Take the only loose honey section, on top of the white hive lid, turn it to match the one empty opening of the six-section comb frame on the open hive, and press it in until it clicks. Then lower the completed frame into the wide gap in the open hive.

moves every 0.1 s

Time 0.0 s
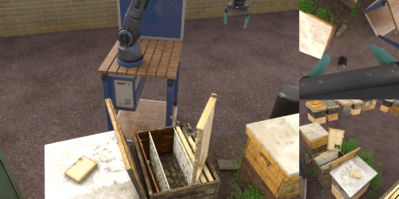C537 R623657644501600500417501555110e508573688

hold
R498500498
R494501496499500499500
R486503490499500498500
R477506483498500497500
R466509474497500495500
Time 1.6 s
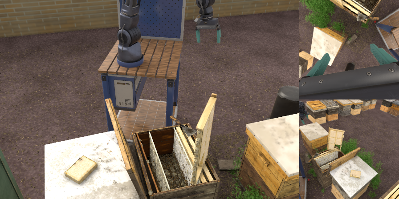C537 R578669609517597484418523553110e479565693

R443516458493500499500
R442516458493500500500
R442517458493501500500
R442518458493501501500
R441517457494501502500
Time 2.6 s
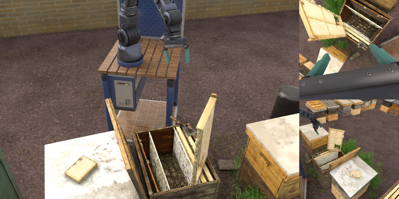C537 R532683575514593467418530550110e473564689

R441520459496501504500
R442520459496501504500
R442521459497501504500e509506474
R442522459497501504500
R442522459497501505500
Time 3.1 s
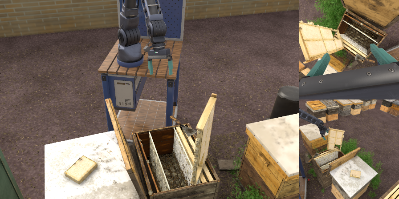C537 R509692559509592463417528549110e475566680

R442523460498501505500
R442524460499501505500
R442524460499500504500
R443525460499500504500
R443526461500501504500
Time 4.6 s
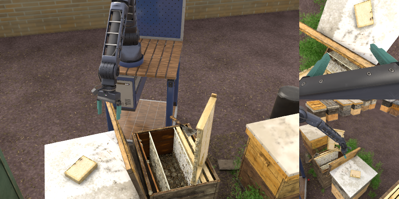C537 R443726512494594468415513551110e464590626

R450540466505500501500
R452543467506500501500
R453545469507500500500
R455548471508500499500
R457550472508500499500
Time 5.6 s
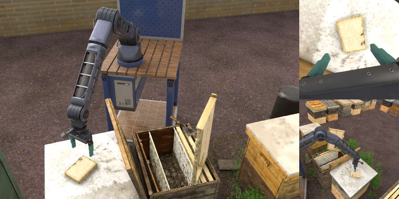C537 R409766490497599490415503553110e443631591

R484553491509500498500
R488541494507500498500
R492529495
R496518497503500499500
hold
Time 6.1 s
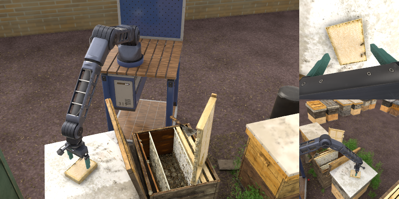C537 R404782487500600499415500553110e438649583

hold
hold
hold
hold
R500503500
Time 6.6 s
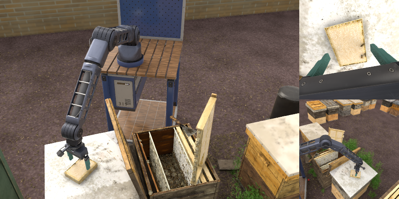C537 R404783487500600500415500553110e437650583

R500507500
R501513500
R501517501
R501518501
R501518501
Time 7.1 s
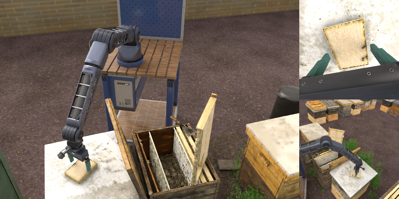C537 R405788487500600500415500553110e437653581

R501515500
R501512500
R500507500
R500504500
hold
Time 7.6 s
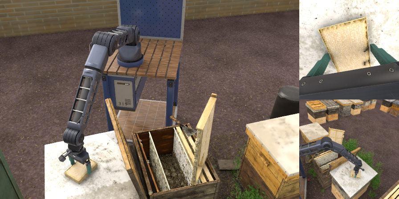C537 R405792487500600500415500553110e437656581

R500500500500500500460
R500500500500500500460
R500500500500500500460
R500500500500500500460
R500500500500500500490
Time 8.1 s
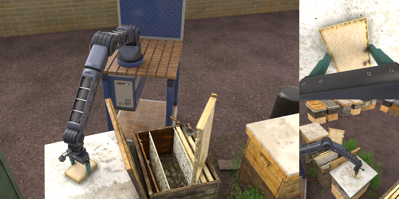C537 R405792487500600500415500553102e437656580

R500500500500500500490
R500500500500500500490
hold
hold
hold
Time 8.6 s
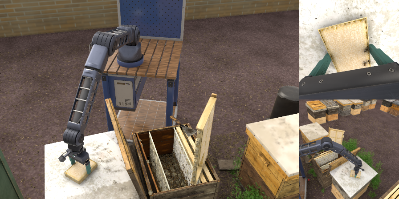C537 R405792487500600500415500553102e437656580

hold
R500494500
R500487500
R501473500
R502460500498500501500
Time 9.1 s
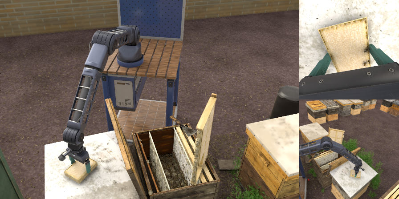C537 R405790487500600500415500553102e437654581

R504445499495500503500
R507435498492500505500
R510428498489500507500e529439525
R512426497486500509500
R513425498485500510500
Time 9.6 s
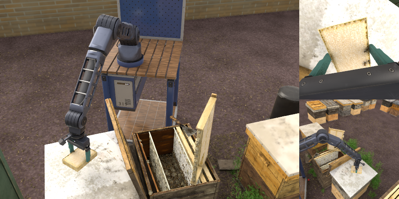C537 R408765487493599489415500553102e445634589

R514424498484500511500
R515424498484500510500
R517424498483500510500
R521426499482498510500
R528429500482496509500
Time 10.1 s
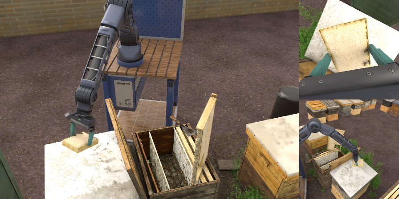C537 R414736486480592467415501553102e460611603

R537435502481493508500
R546442504480491507500
R556454507480488506500
R563465509481485504500
R569478511483482503500
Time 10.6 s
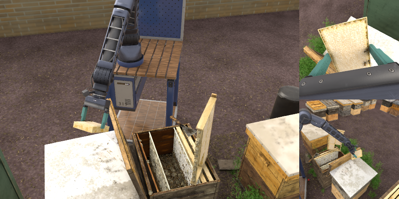C537 R432714487478578441409505541102e472595620

R572487512484480502500
R574493513484480501500
R575495513484479500500
R576496514485479500500
R575496514485479500500
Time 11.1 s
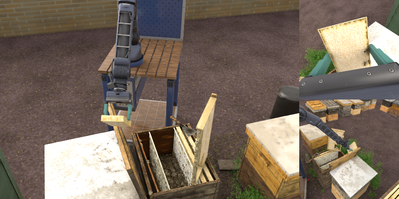C537 R461711492496562422401509512102e470588629

R577497515485479500500
R576497515485479500500
R576497515485479500500
R575498516485479500500e508505495
R574501515485479500500
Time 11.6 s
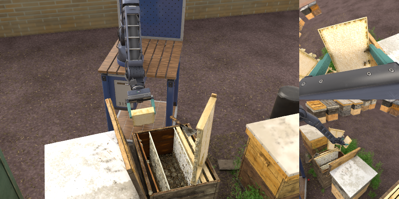C537 R491710498520545413402508482102e469588629

R573507515485478500500
R571517514486478500500
R566528514487478499500
R560540512489478498500
R552551510491479498500
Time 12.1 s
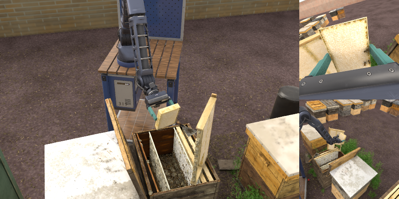C537 R519717504546529416412502453102e474595620

R543560508493480498500
R535566506495481498500
R528570505496482498500e502561448
R524572504497483498500e502564450
R521573503498484498500e503566453
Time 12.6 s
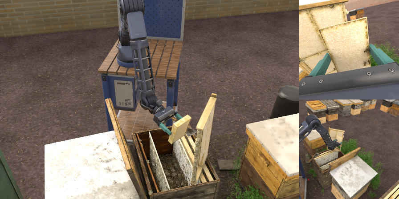C537 R534742507567521429427500431102e475617600

R519574503499485498500e501568457
R517574502501485498500e501569460
R516574502502485498500e501570464
R513572502503485498500e502569468
R512570502503485499500
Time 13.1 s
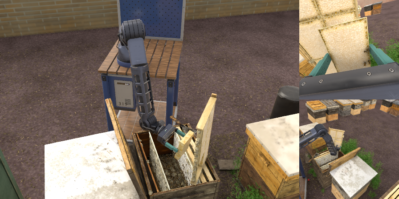C537 R541771508581520445444503417102e476644584

R509562502503487499500
R507553501503489499500
R504539501503492500500
R502526500502495500500
R501514500501497500500
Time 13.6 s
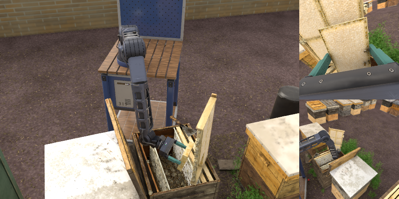C537 R544792508589521459457507410102e476664577

hold
hold
hold
hold
R501500500499500498500
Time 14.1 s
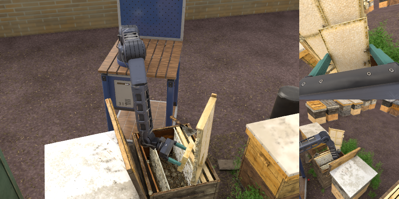C537 R544794508589521460458507410102e476665577

R502502499498500496500
R505507498497501493500
R507511496495501489500
R508515495494501487500
R509516495493501485500
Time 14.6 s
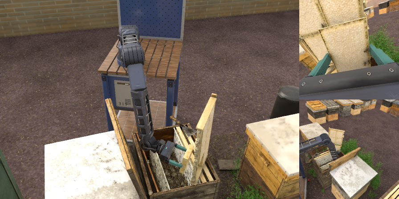C537 R546797507590511459458507410102e474674575

R510514494494501487500
R510511494495501490500
R511507494497501494500
R511504494
R512501495
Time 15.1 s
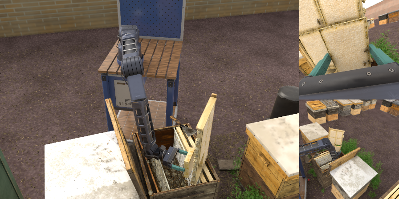C537 R550801505590497457458507410102e473688573

R511500495
hold
hold
hold
R501499500
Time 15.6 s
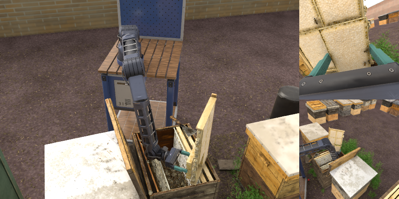C537 R553802503590497457457507410102e475689573

hold
hold
hold
R501499500500500500500
R502500500501500501500
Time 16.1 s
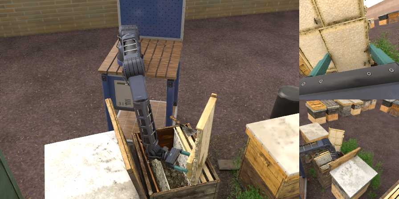C537 R553802503590497457457507410102e475689573

R503500499
R504499499501500502500
R504499498
R504499498501499502500
hold
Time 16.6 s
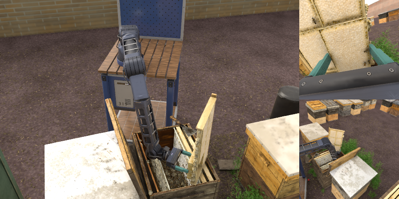C537 R555802503590499457457507410102e476688573

hold
hold
hold
R500500500
hold
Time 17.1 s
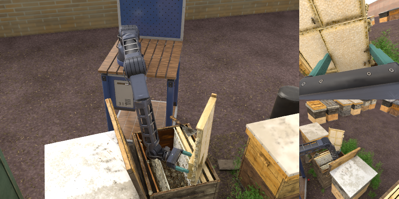C537 R555802503591500458458507410102e477688573

hold
R501500500
R503499499
R505499498
R507499498
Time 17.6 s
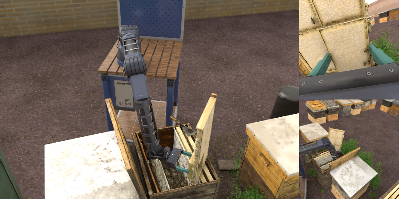C537 R555802502591500458458507410102e477688573

R507499497
R507499497
R507499497
R506499497
hold
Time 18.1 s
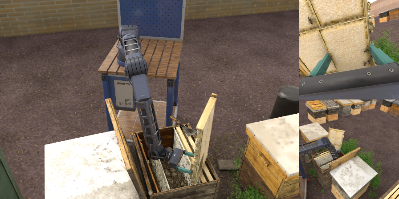C537 R558801501591500458458507410102e478688574

hold
hold
hold
R500500500500500500510
hold
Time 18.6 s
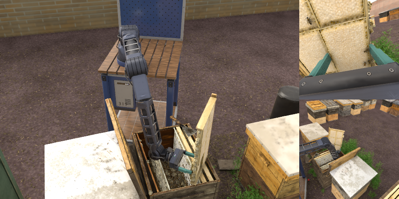C537 R559801501591500458458507410102e479689574

hold
hold
hold
hold
R498499502
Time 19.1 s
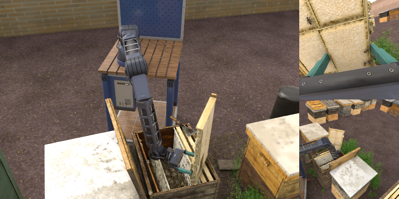C537 R559802501591500458458507410110e479689574

R493499504
R488501506500500500470
R484505507
R486513507e496508499
R491522506e500518499
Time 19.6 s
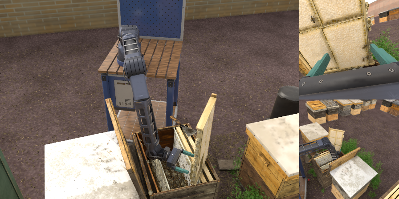C537 R555803503591500458458507410102e476688573

R498527503
R503525501
R507518498
R510511496
R512505495
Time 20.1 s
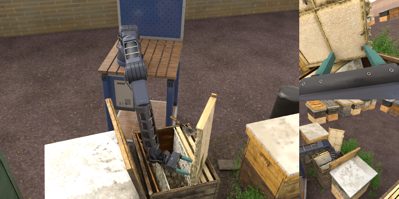C537 R555811503591500458458507410080e478697573

R511501495
R510501496
R508501496
R506502497
R505502498
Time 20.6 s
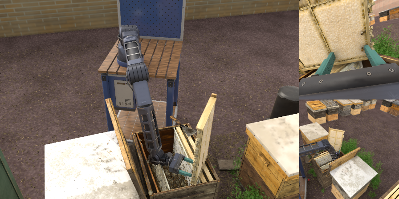C537 R559812501591500458458507410080e480699573

R504502499
R504502499
hold
hold
R499499501
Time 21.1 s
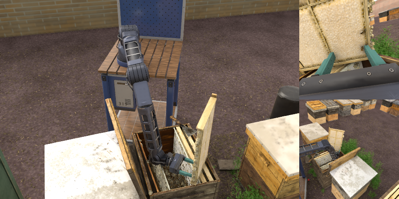C537 R559812501591500457458507410080e480699573

R495495503
R490488506
R484479507
R483467508
R484454508
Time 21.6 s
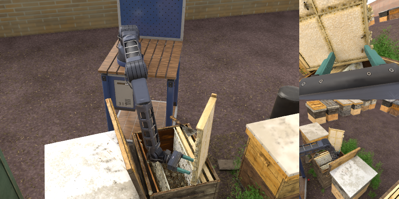C537 R556807503591500458458507410080e478692573

R485442509500501500500
R486435512500502500490
R490432517499506500500e492428512
R496432523499510500500e496428516
R504435530498515500500e502430519
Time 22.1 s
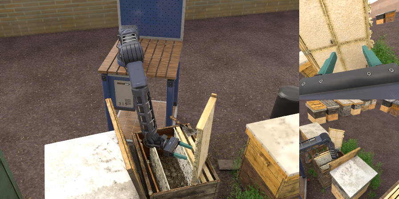C537 R551785508589501454454507411070e474666576

R509439536498519500500e506433521
R512442539498522500500e511438523
R514443541498523500500
R514443542498524501500
R514443542498524501500
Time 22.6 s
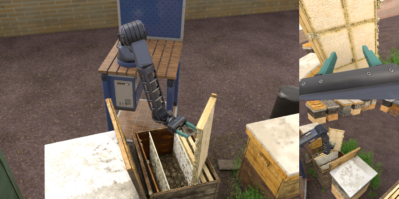C537 R555759523571499430430504429070e478641586

R513443542498524501500
R513443542498524500500
R512443543497524500500
R512443543498524500500
R513444542498524501500
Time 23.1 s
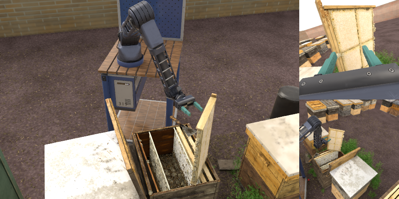C537 R560736540544497410410502456070e487622599

R514445540498525501500
R515450532497525501500
R517457524497526500500
R519467512497526500500
R522474502498526500500
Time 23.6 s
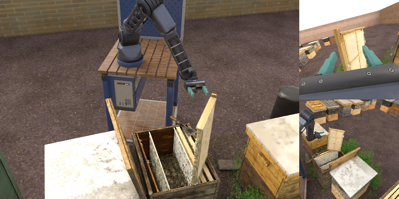C537 R566717553512494401401500488070e498611611

R524483491498526500500
R525489483498526500500e533525494
R526495477498526501500e538530494
R525499474498525501500e546529501
R524500476498522501500e550523510
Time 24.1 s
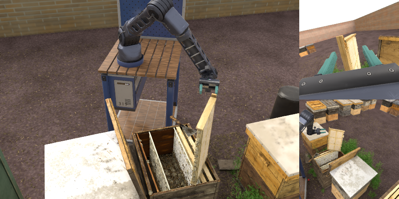C537 R576713546477492403403499524070e512619611

R521500479498519500500e548519514
R516500485498514500500e538514514
R511500489499509500500e527509511
Re516504508
R503500497500502500500
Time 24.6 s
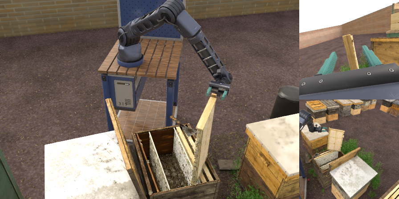C537 R582713540458490410409500542070e527625615

hold
hold
hold
R498500497500500500480
R496500493
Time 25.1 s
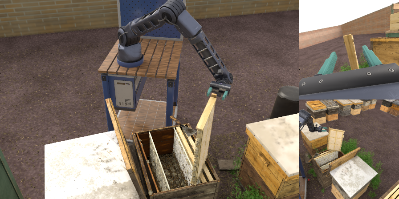C537 R582713540458490410409500542070e527625616

R492501486
R489501481
R488501479
R489501480
R492501484
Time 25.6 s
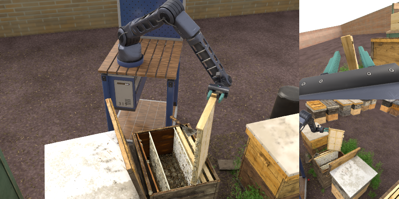C537 R578713533458490410409500543050e525625614

R494501487
hold
hold
hold
R500500499500500500460
